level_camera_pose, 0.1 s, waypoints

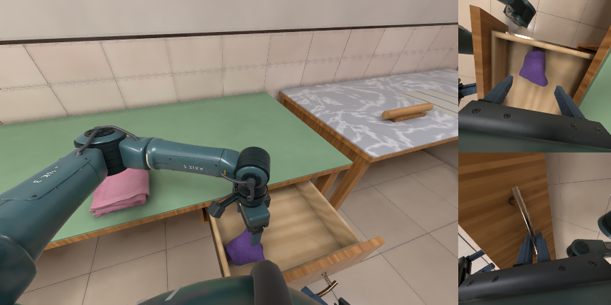R 198 570 106, -44 51 74, 16 85 -50, 9. L 47 445 234, 1 100 -1, -29 1 96, 85. Base. Camera 1274, 0 65 76, 100 0 0
R550642277456551574516585450009 L512611309501600499471501596085 B500500500

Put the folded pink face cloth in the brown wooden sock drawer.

R549642277456551574515585450000 L511592309501600499471501596080
